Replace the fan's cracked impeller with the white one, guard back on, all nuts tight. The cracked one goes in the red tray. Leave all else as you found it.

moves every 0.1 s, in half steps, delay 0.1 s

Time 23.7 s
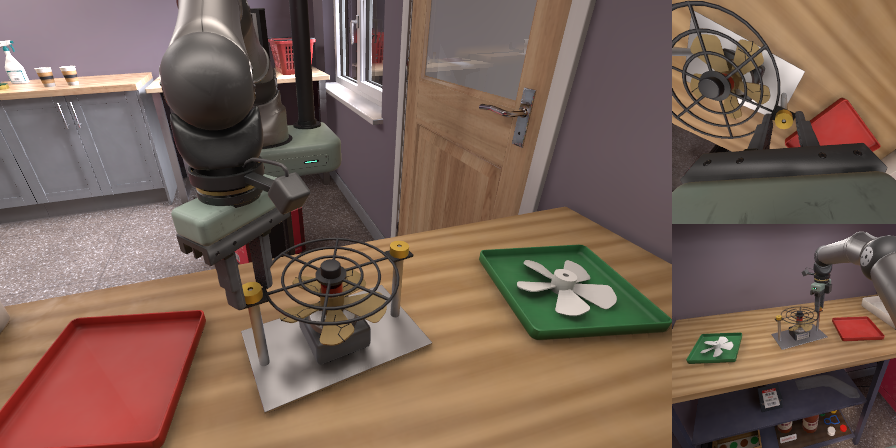C530 R472569334500600500435500424033e453496421

R502500499500616500500
R500500500500618500500
R500500500500616500500
R500500500500616500500
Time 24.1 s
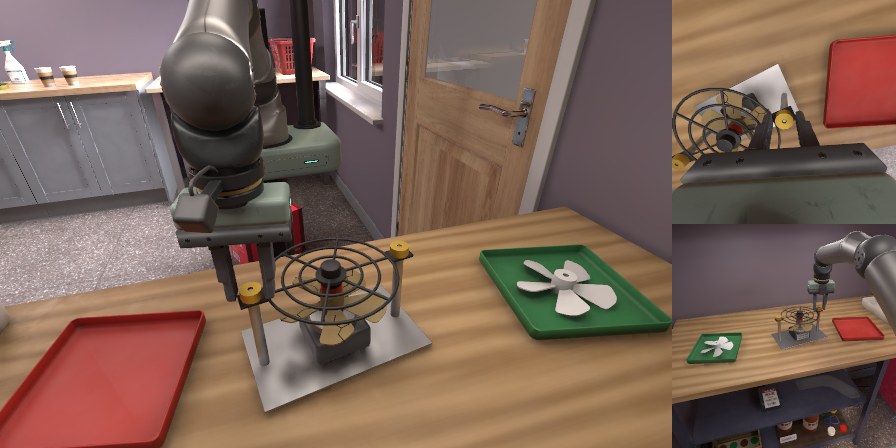C530 R472569334500600500400500504033e457496422

R500500500500618500500
R500500500500618500500
R500500500500616500500
R500500500500616500500
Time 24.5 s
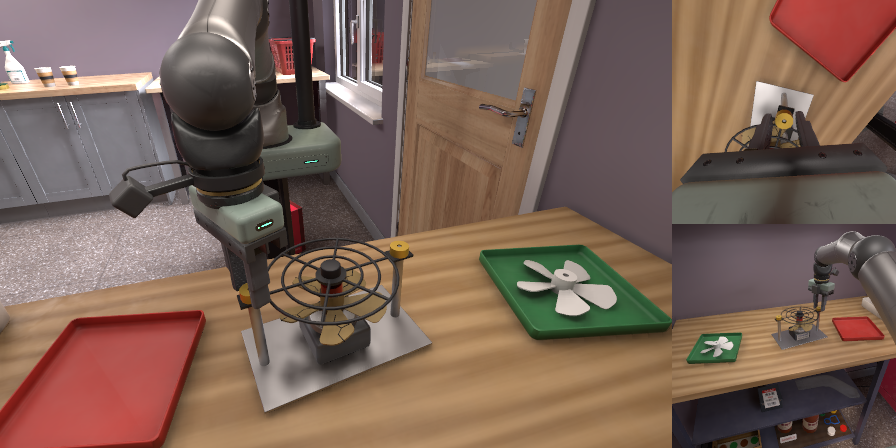C530 R472569334500600500450500587033e461496423

R500500500500616500500
R500502500500616500500
R500502500500616500500
R501500502500608500467
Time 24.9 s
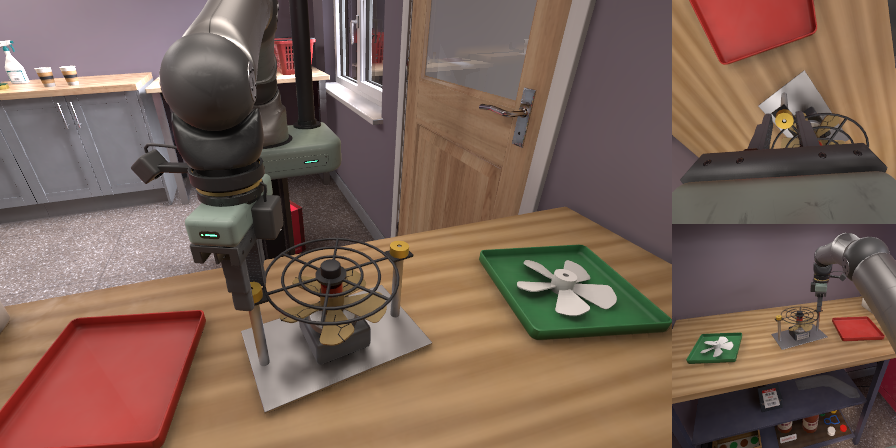C530 R472569334500600500525500597033e464496423

R500498500500568500500
R500500500500524500500
hold
hold
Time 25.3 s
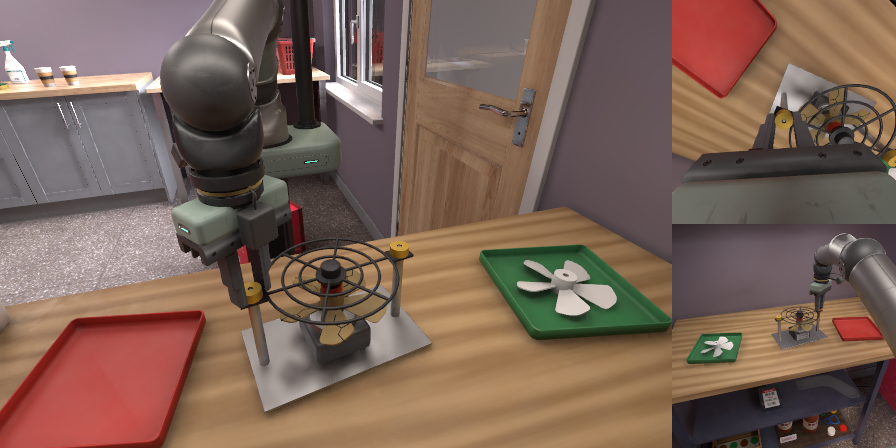C530 R472569334500600500562500578025e466497423

hold
R500500500500450500500
R500500500500400500500
R500500500500384500500
R500500500500384500500
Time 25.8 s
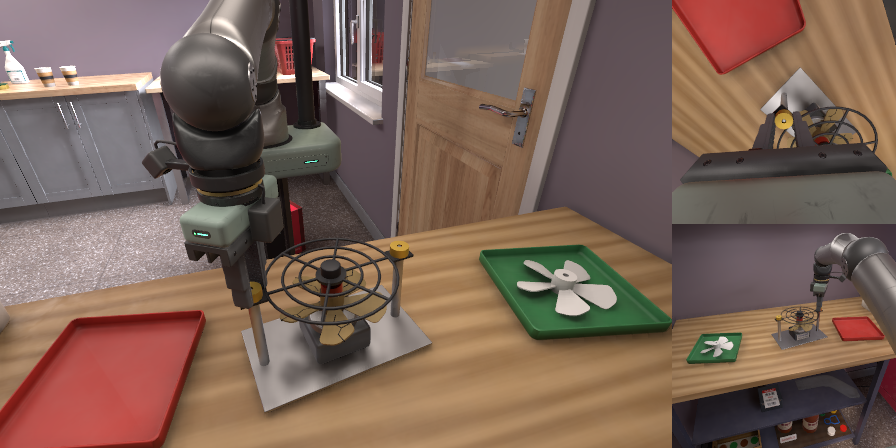C530 R472569334500600500519500598025e465496423

R500500500500384500500
R500500500500382500500
R500500500500382500500
R500500500502384499500
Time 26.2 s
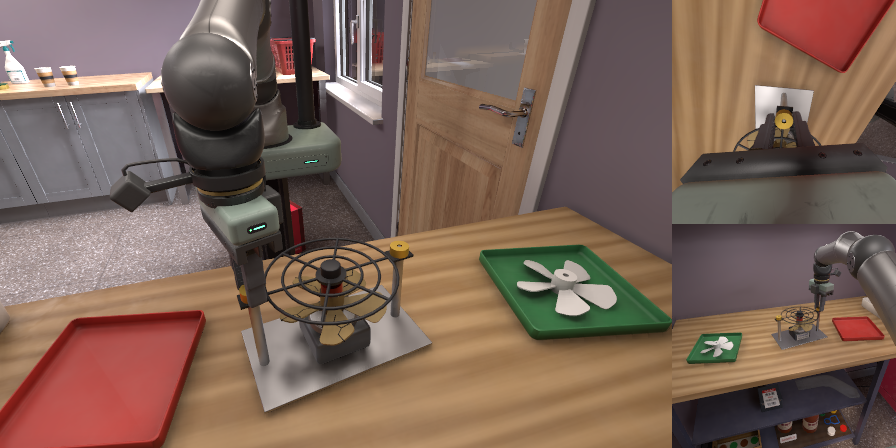C530 R472569334500600500435500576025e461495423

R500500500502384499500
R500500500500382500500
R500500500500382500500
R500500500500382500500
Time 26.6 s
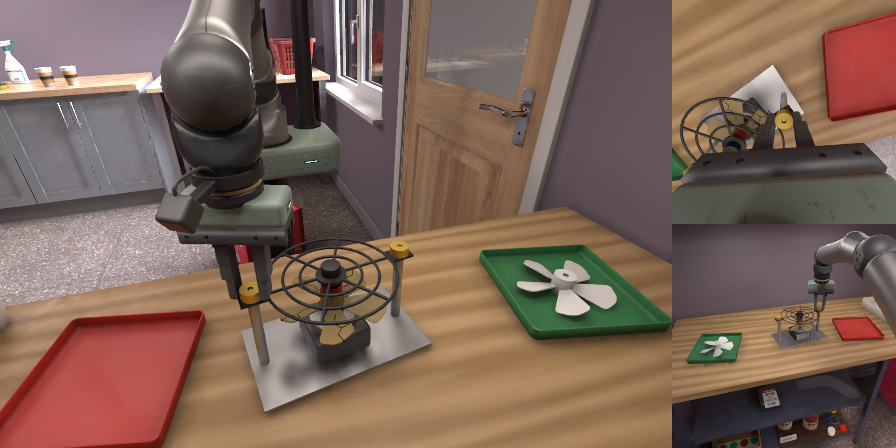C530 R472569335500600500400500496025e458495422

R502500499500384500500
R502500499500384500500
R502500499500382500500
R502500499500382500500
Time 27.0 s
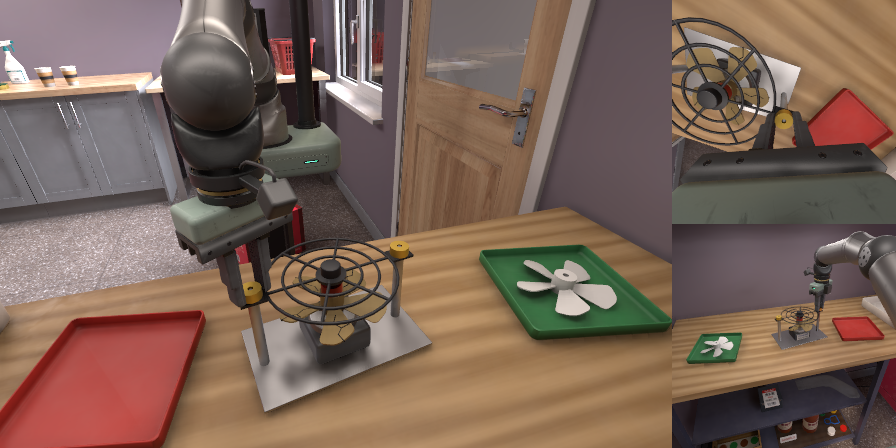C530 R472569334499600500440500420025e454496422

R502500499502384499500
R502500499502384499500
R502500499499382498500
R502500499501382497500
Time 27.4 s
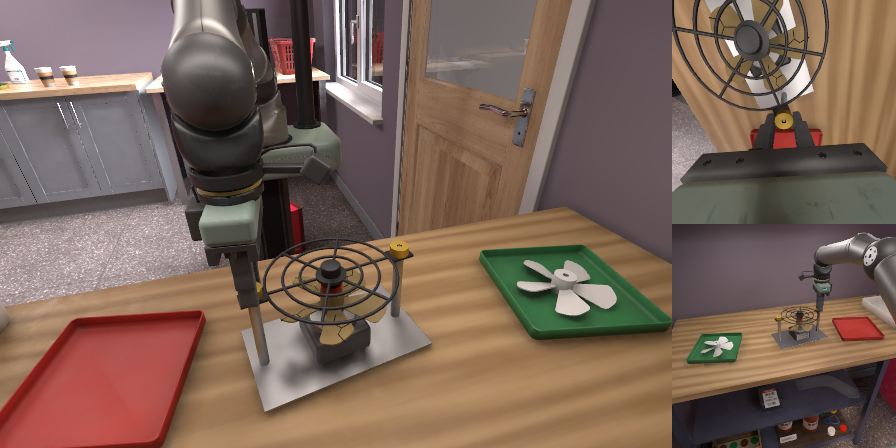C530 R472569334499600500525500403025e451497421

R500500500500384500500
R500498500500392500510
R500498500500432500508
R500500500500476500500
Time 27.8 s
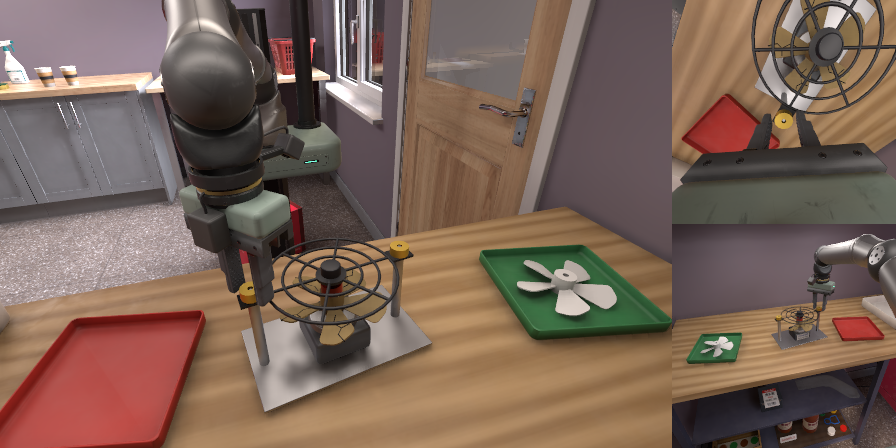C530 R472569334500600500588500452035e448498420

hold
R501502502500508500500
R501500502500550500500e498500501
R500500500500594500500
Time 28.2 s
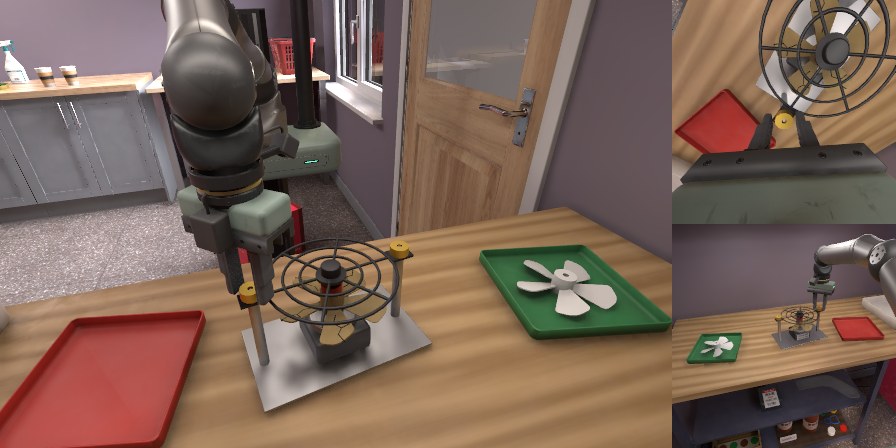C530 R472569335500600500586500450033e448498420

R499500498500614500500
R502500499500616500500
R500500500500616500500
R500500500500618500500
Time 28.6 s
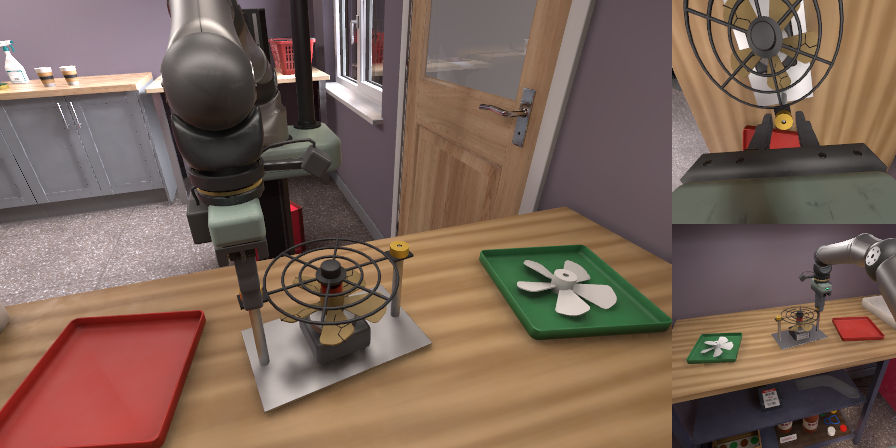C530 R473569334500600500519500402033e450497421

R500498500500618500500
R500500500500616500500
R500500500500616500500
R500500500500618500500
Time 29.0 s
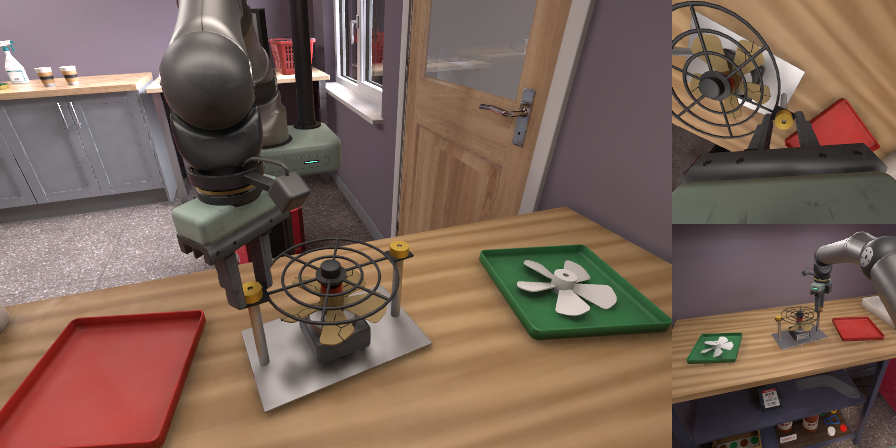C530 R473569334500600500435500424033e453496422

R500500500500618500500
R500500500500616500500
R500500500500616500500
R500500500500618500500
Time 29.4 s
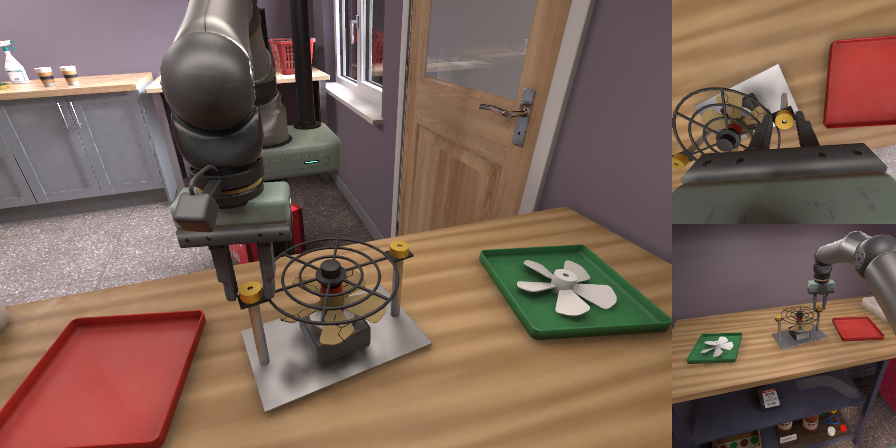C530 R472569334500600500401500514033e458495422

R500500500500618500500
R500500500500616500500
R500500500500616500500
R500500500500618500500
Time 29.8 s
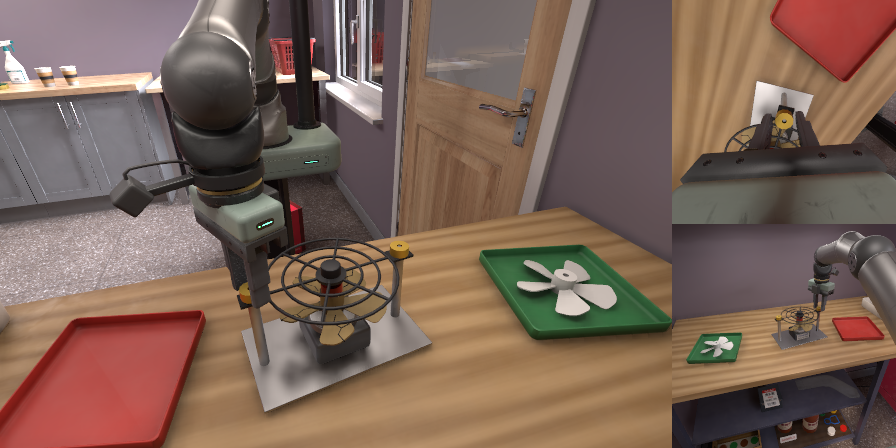C530 R473569334500600500440500580033e461496423

R500500500500616500500
R500500500500616500500
R500500500500618500500
R500502500500610500467
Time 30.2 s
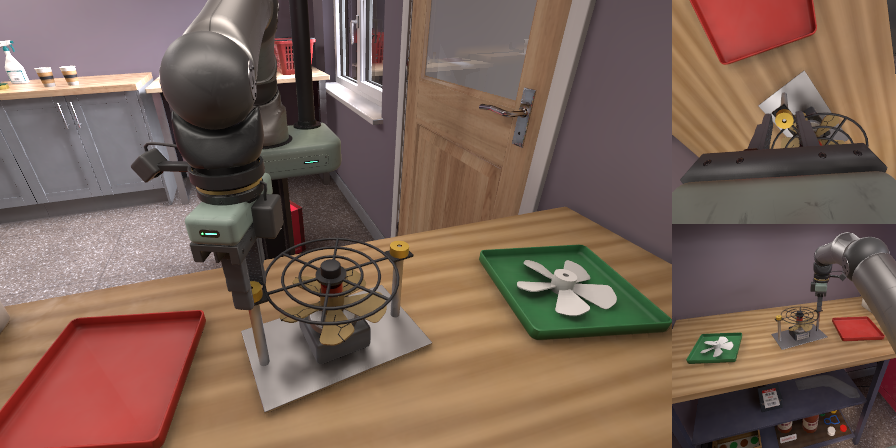C530 R473569334500600500525500597033e464496423

R500502500500566500500
R500500500500522500500
hold
hold
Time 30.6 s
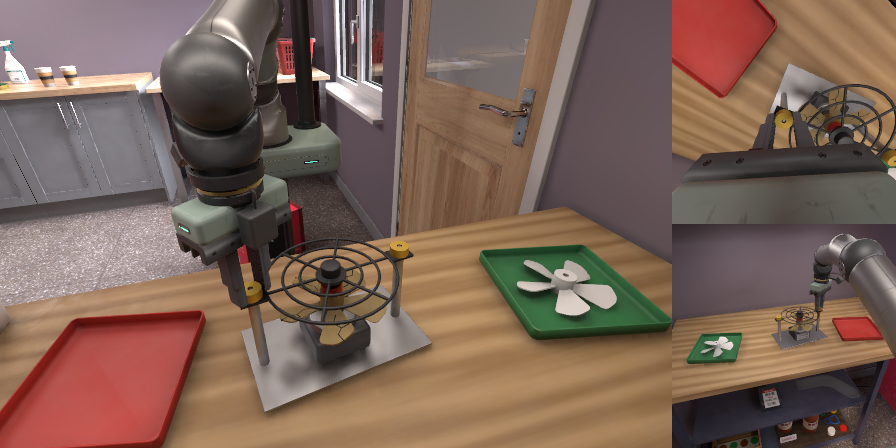C530 R473569334500600500562500578025e466497423

hold
R500500500500450500500
R500500500500400500500
R500500500500384500500
R500500500500384500500
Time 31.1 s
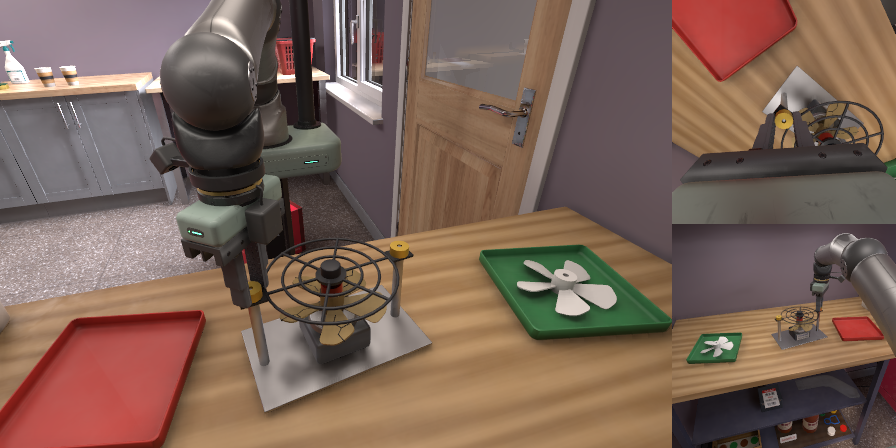C530 R473569334500600500529500596025e465497423

R500500500500384500500
R500500500500382500500
R500498500502382499500
R500498500502384499500
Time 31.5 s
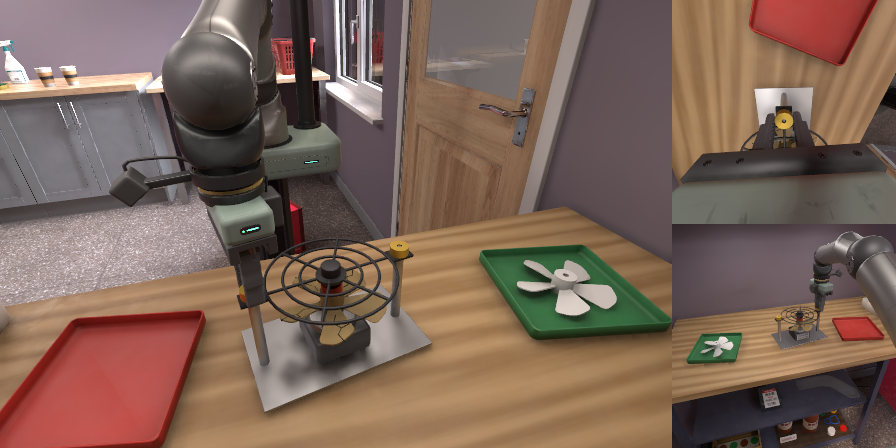C530 R473569334499600500444500583025e461496423

R499498498500384500500
R499498498500384500500
R499498498500382500500
R502500499499382498500
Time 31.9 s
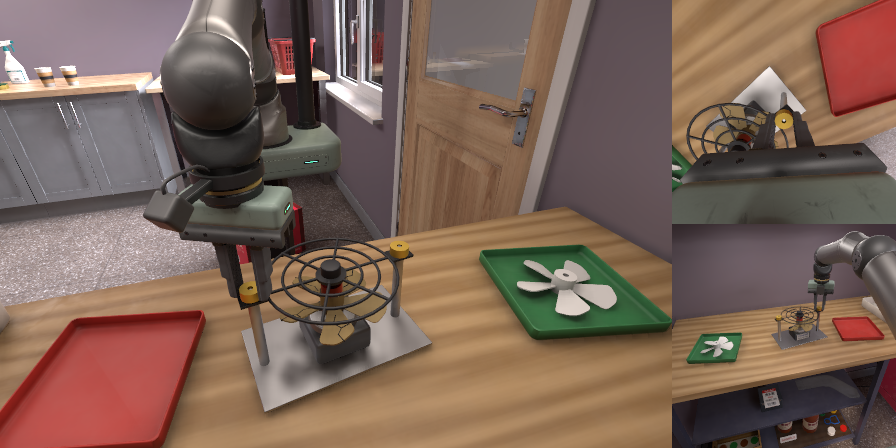C530 R472569335500600500400500497024e457496422

R502500499499384498500
R502498499500384500500
R502498499500382500500
R502498499500382500500
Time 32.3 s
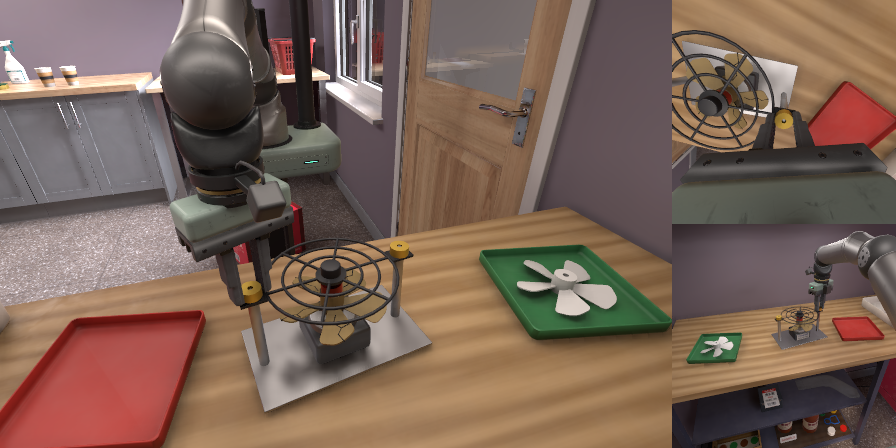C530 R472569334500600500432500427024e454496422

R502498499502384499500
R502500499501384497500
R502500499501384497500
R502500499500382500500e478508495
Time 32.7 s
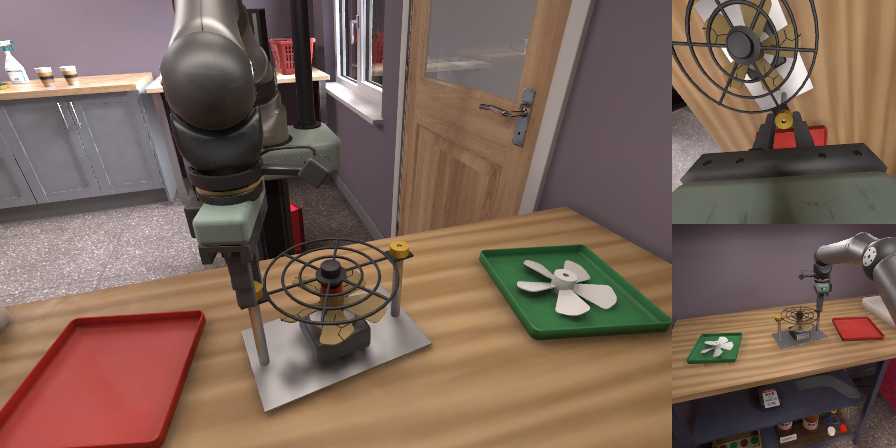C530 R472569334500600500514500401024e451497421

R502498499500382500500
R500498500501392497510
R501498502499432498508
R501500502500476500500
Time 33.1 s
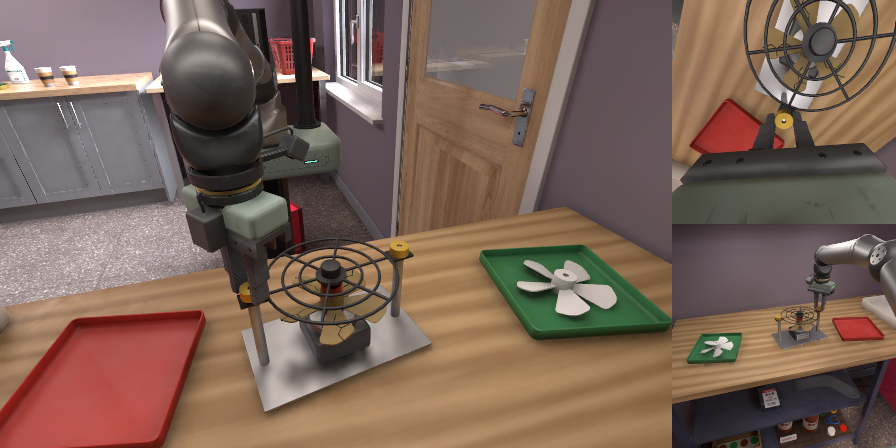C530 R472569334500600500588500452034e446498420

hold
R500502500500510500500
R498500501500550500500
R500500500500594500500
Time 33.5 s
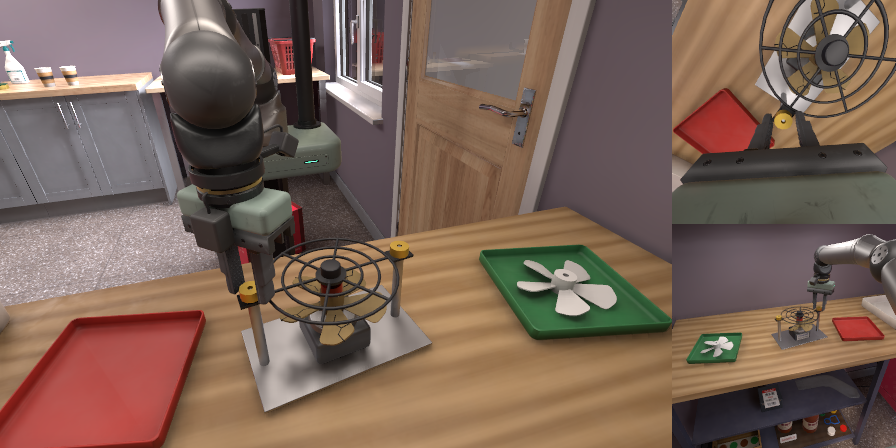C530 R473569334500600500589500454032e446498420

R502500499500614500500
R500500500500616500500
R499500498500616500500
R500500500500618500500
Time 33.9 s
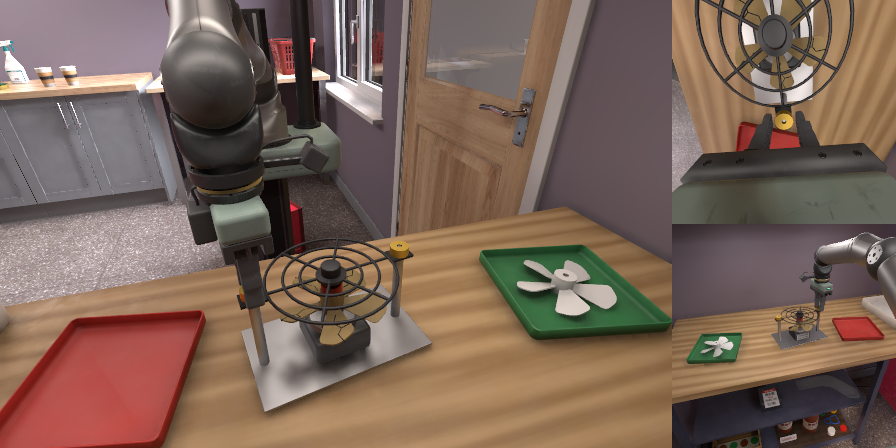C530 R473569334500600500530500405032e449497421

R501498502500618500500
R500500500500616500500
R500502500502616499500
R500500500502618499500
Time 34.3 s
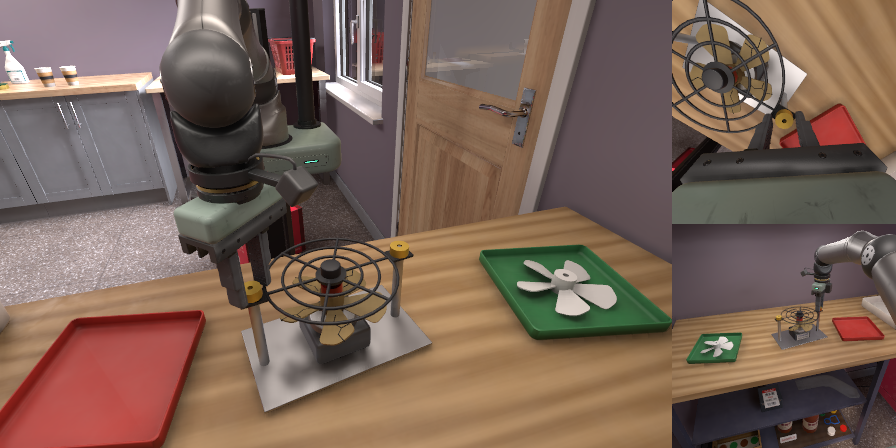C530 R473569334500600500444500417032e453496422

R500498500500618500500
R500500500501616502500
R500500500501616502500
R500500500500618500500
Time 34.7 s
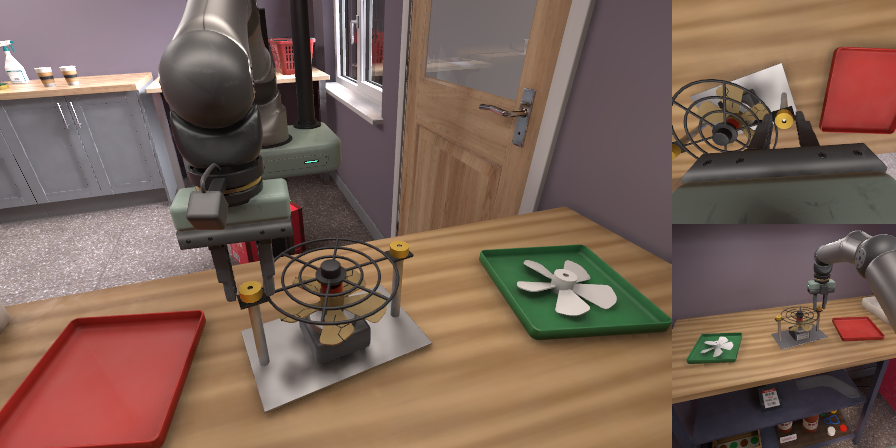C530 R472569334500600500400500492032e457496422

R500500500500616500500
R500502500500616500500
R500502500500616500500
R500500500500616500500
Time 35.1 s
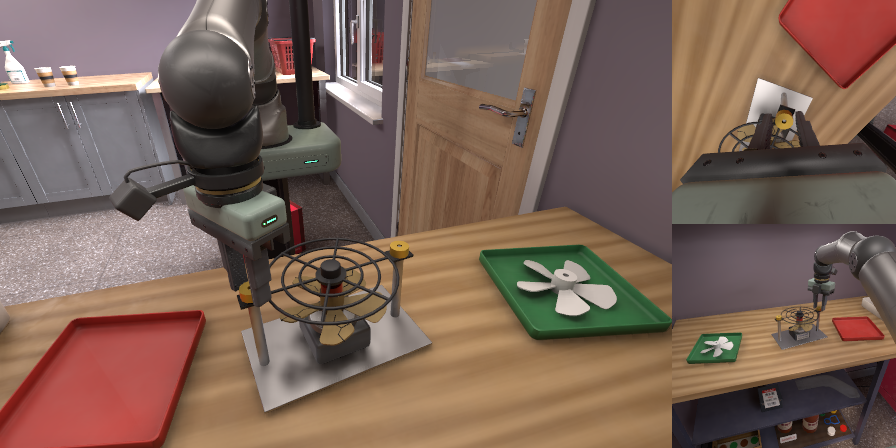C530 R473569334500600500440500580032e461496423

R500500500500618500500
R500500500500618500500
R500500500500616500500
R500500500500608500467
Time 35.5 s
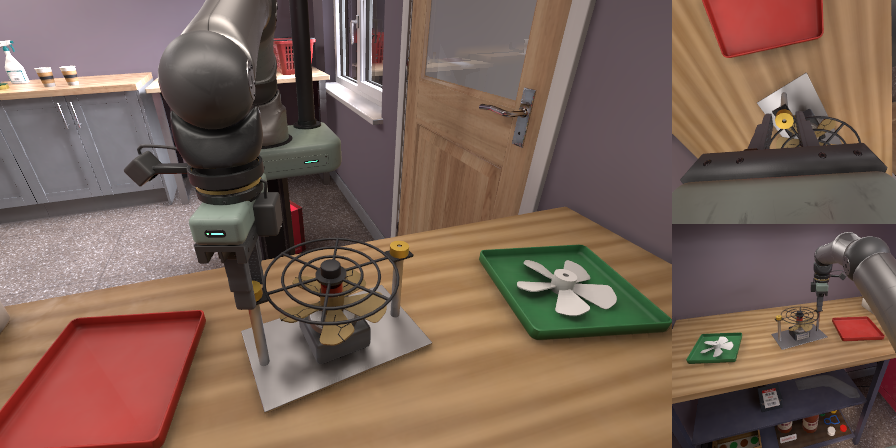C530 R472569334500600500515500599032e464496423

R500500500500566500500
R500500500500522500500
R500500500500504500500
hold
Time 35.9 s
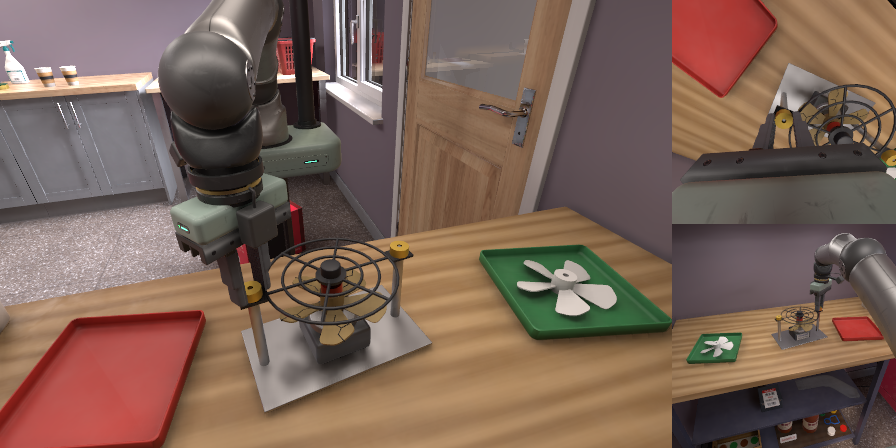C530 R472569334500600500562500578024e466497423

hold
R500500500500450500500
R500500500500400500500
R500500500500384500500
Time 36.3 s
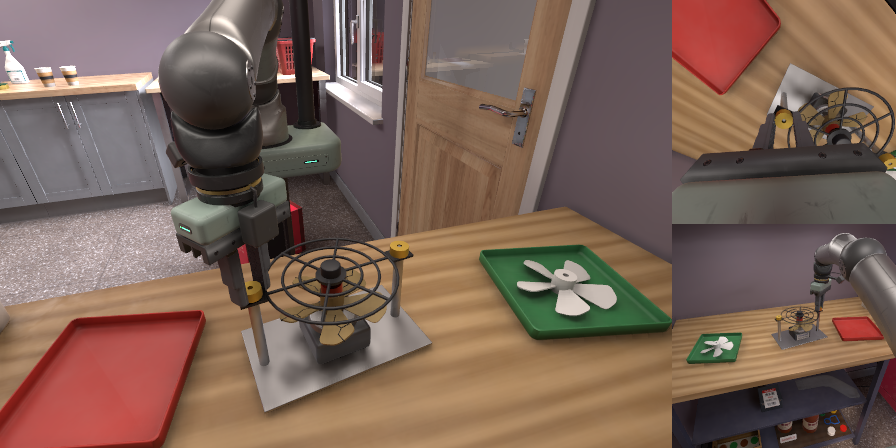C530 R473569334500600500550500587024e466497423

R500500500500384500500
R500500500500384500500
R500500500500382500500
R500500500500382500500
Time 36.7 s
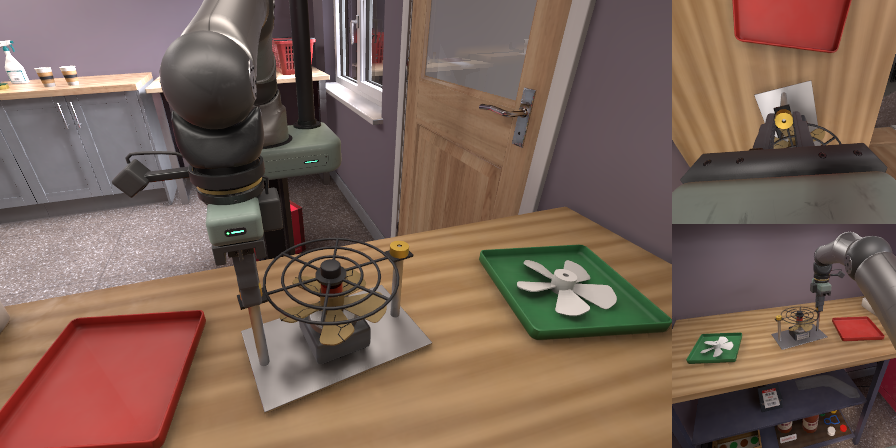C530 R473569334500600500464500593023e462496423

R500500500500382500500
R500500500500384500500
R500500500500384500500
R500500500502382499500
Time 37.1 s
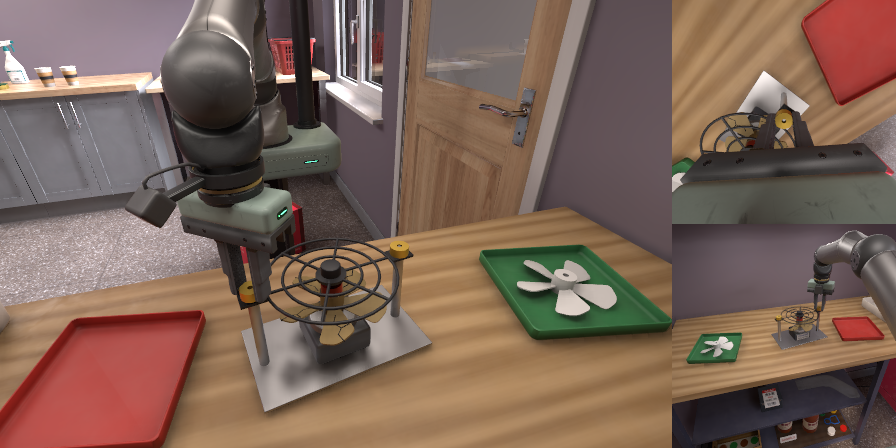C530 R472569335500600500404500530023e459495423

R500500500502382499500
R502500499500384500500
R502500499500384500500
R502500499500382500500
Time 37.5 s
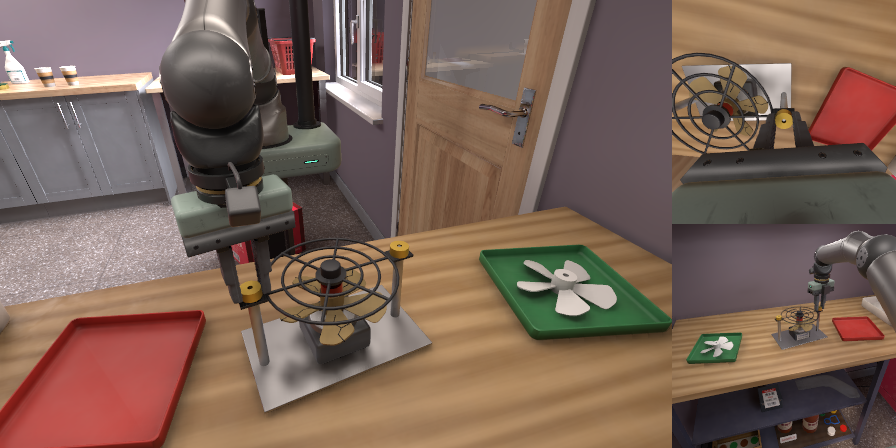C530 R472569334500600500417500444023e455496422

R502500499500382500500
R502498499502384499500
R502498499502384499500
R502498499499384498500e476504496
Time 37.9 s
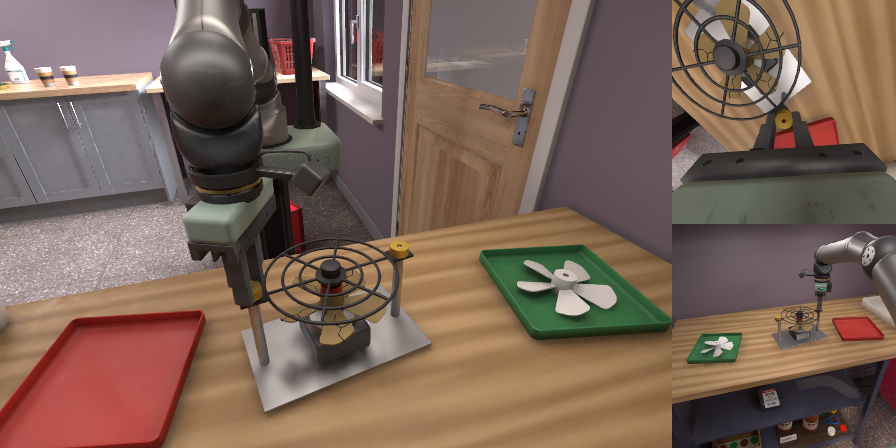C530 R472569334500600500492500400023e452496421

R502498499499382498500
R502496499502382499500
R501496502500382500500
R501496502499384498500
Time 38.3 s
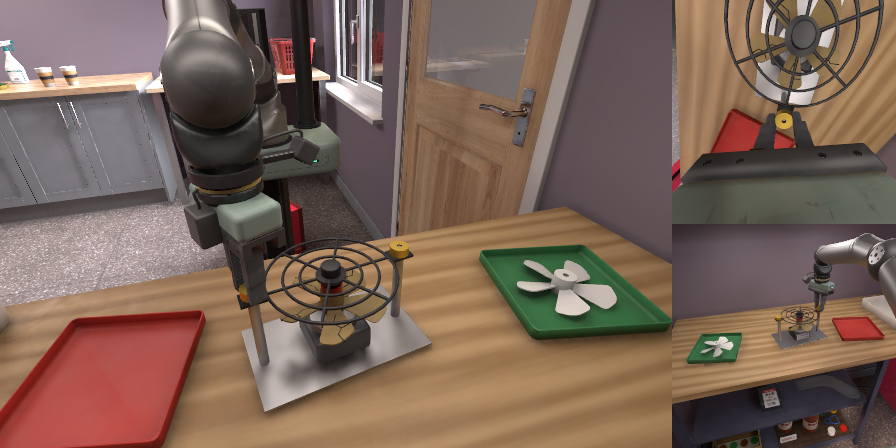C530 R472569334500600500573501432023e448498420

R500498500500392500500
R500500500502432499500
hold
hold
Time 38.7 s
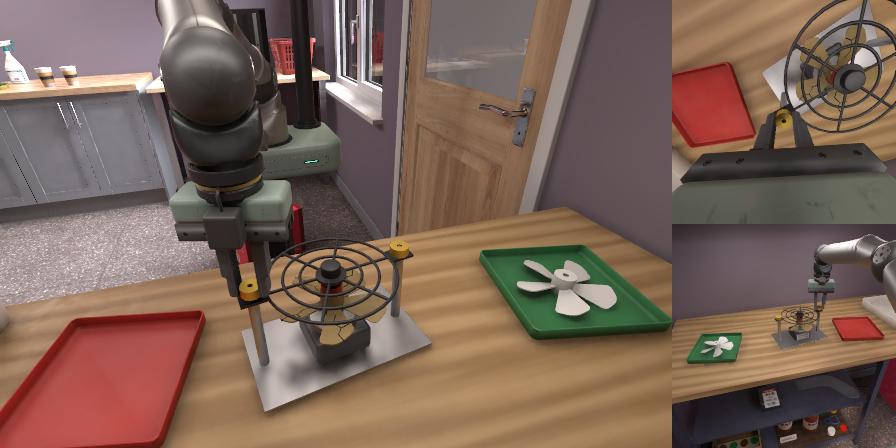C530 R473568334500600500600500500023e445499420

hold
R500482500
R498464501500504500500
R494456513500528500500
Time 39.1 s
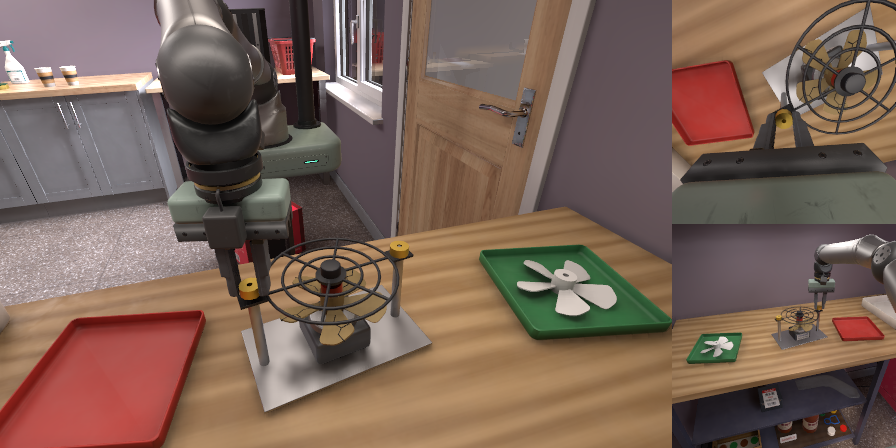C530 R472567334500600500600500500023e445498420

R485460526500554500500
R474482542500576500500
R468506555501592502500
R467520558501600502500
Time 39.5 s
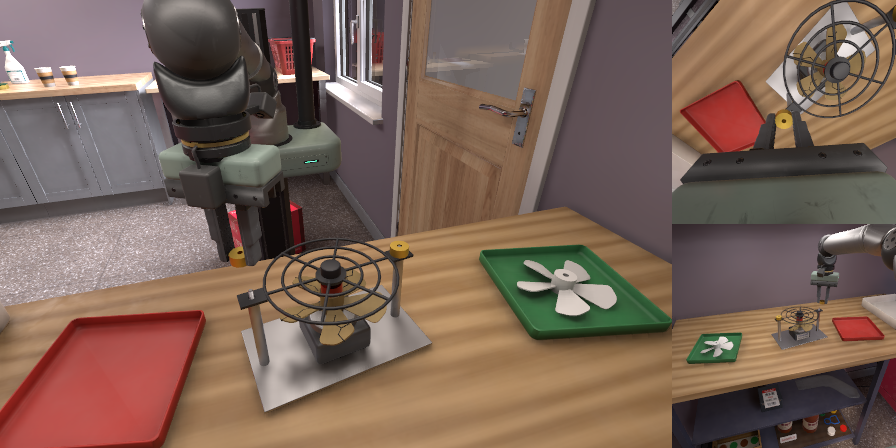C530 R469560340500600500593500463023e442488425

R470522554500602500500
R471526548500602500500
R472528546502602499500
R475532543502602499500
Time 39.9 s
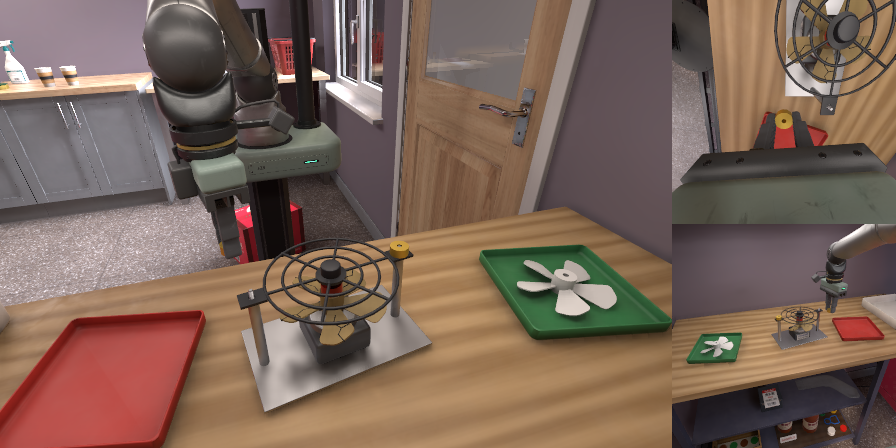C530 R462565352500600500541500409023e440475434

R477536540501602502500
R480544533501602502500
R483550529500602500500
R485556526500602500500
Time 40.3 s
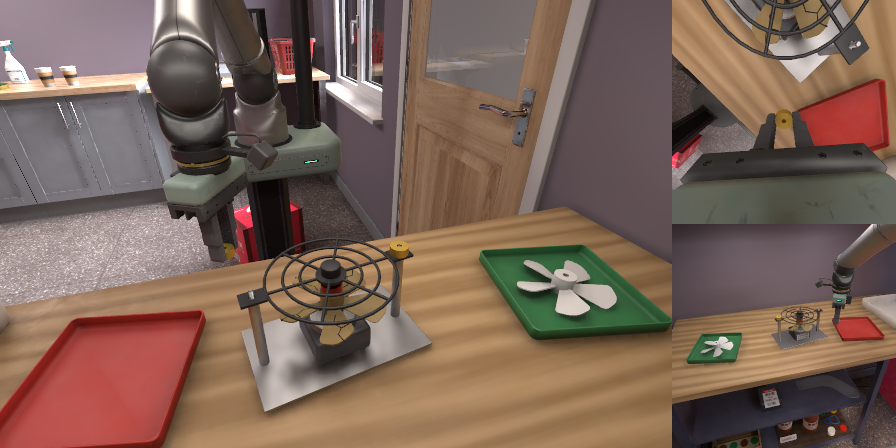C530 R456575361500600500455500411023e444470438

R489560521500600500500
R492568514500598500500
R493572511500592500500
R497566507500568500500
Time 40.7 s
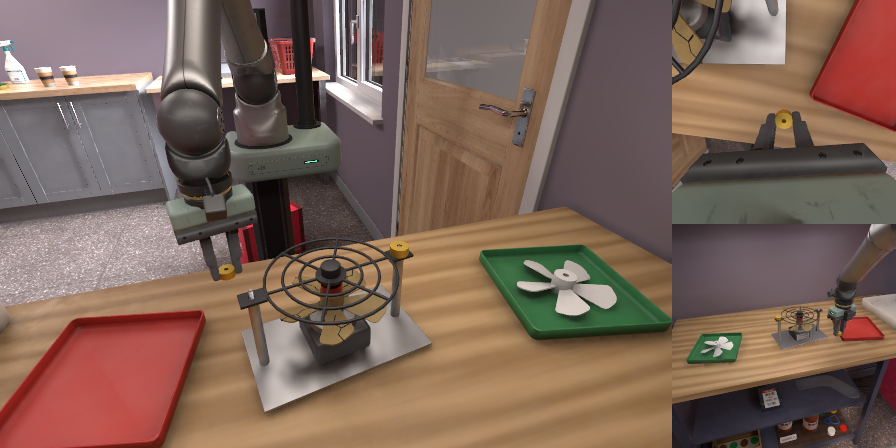C530 R454587365500600500409500459023e448473436

R498554504500540500500
R498536501500518500500
R500522500500506500500
hold
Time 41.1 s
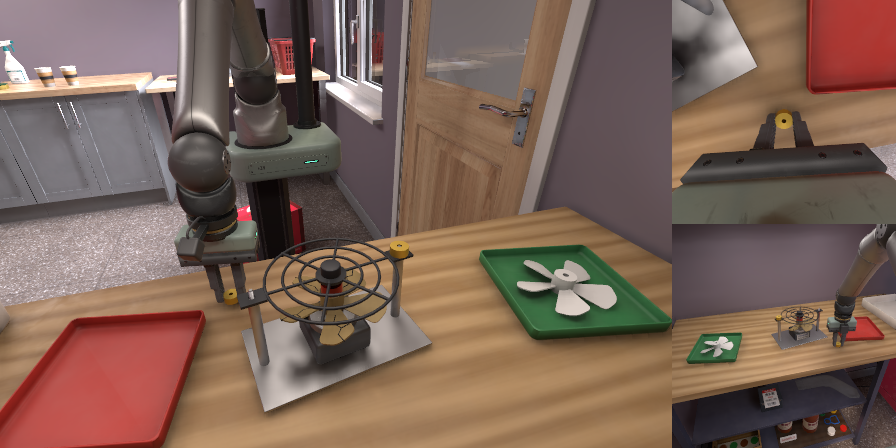C530 R453599366500600500400500493023e452478432

hold
hold
R500500500500500500517
hold
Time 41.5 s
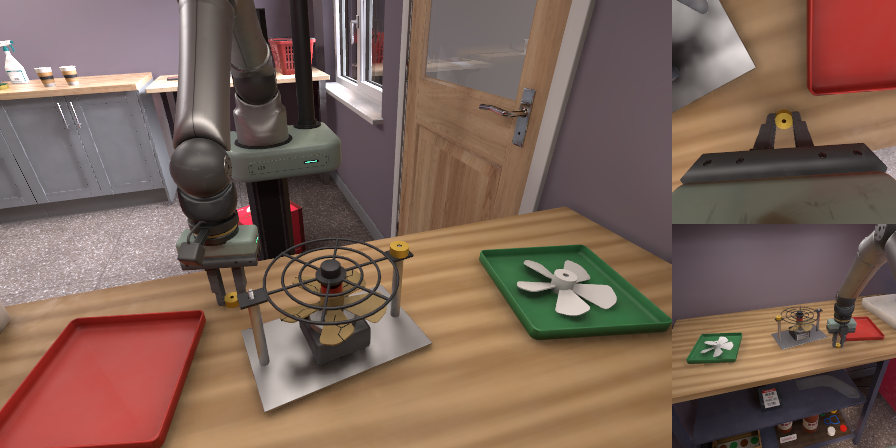C530 R454600366500600500400500494023e452479431

hold
hold
R500490500
R500472500500504500500
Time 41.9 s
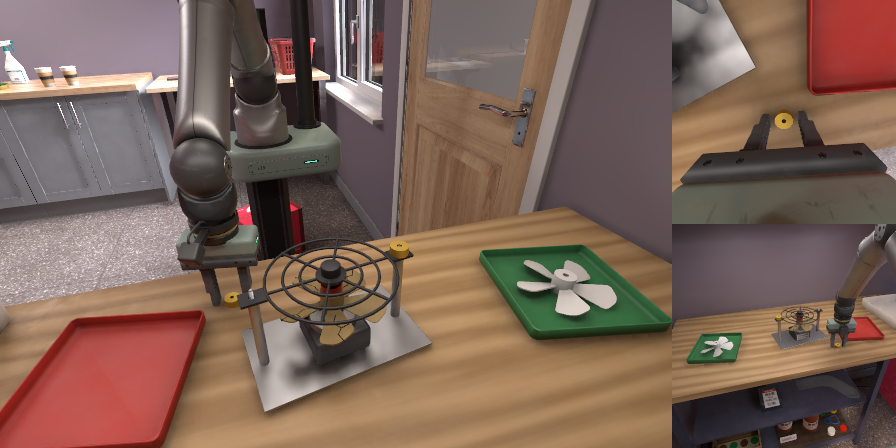C530 R454600366500600500400500494040e452479431

R502446499500520500500
R506420499500544500500
R515404498500568500500
R526400496500584500500
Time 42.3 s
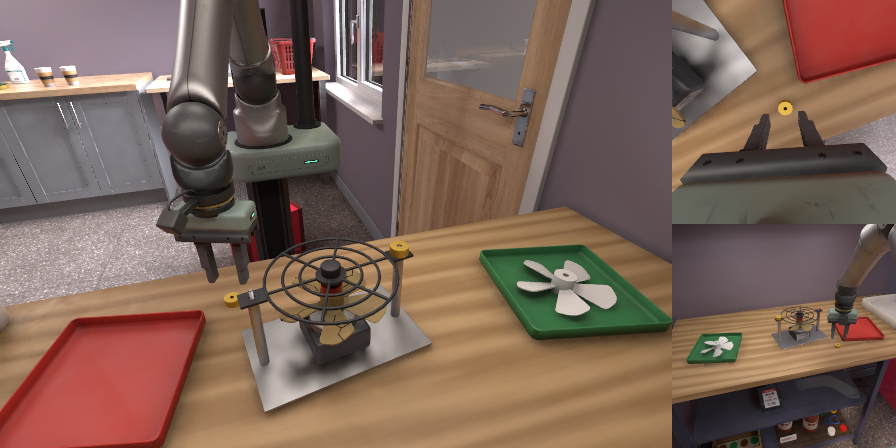C530 R455586366500600500402500518040e454473436

R541406491501592502500
R558416490503600501500
R574432487500604500500
R585448485500606500500
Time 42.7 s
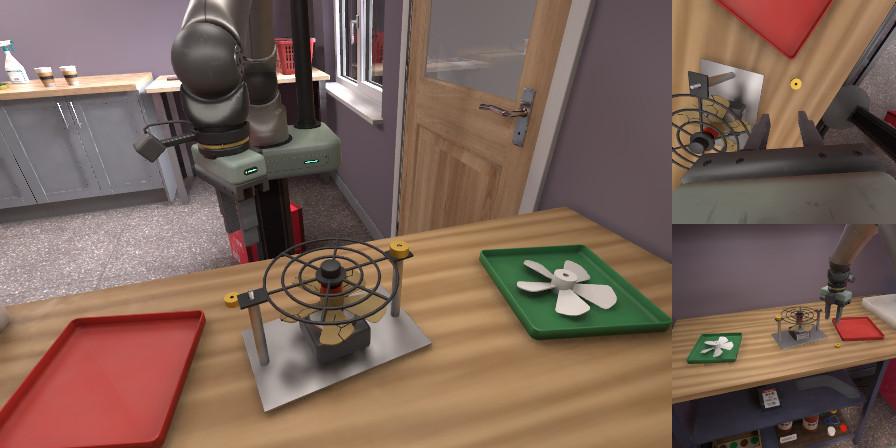C530 R467564364500600500447500585040e467467445

R593466483500606500500
R599484481500606500500
R603494481500604500500
R604500483500598500500
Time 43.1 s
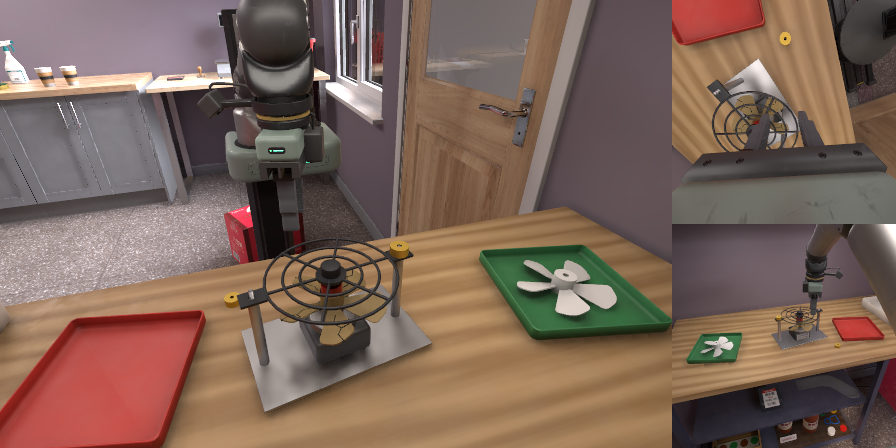C530 R486559360500600500515500599040e478471446

R602502482500590500500
R597502482500578500500
R585502485500558500500
R571502489500534500500
